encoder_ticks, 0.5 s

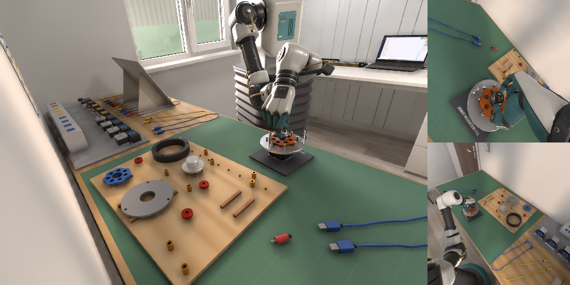R joints 26 -1 102 -29 -99 39, 502 -304 83, 0 0 -100, 63 -77 0, 17, tips 16 24 107, 18 68 109, 6 44 64, -10 42 57, -22 41 52. Torso joints 353. Base. Camera 983 -661 387, -84 26 -48, 34 94 -9
2339,2036,3213,1715,918,2493,17,16,24,107,18,68,109,6,44,64,-10,42,57,-22,41,52,353,0,0,2048

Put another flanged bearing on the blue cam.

2332,2038,3209,1717,926,2498,2,16,28,105,18,64,107,7,44,64,-10,42,57,-21,41,52,353,0,0,2048
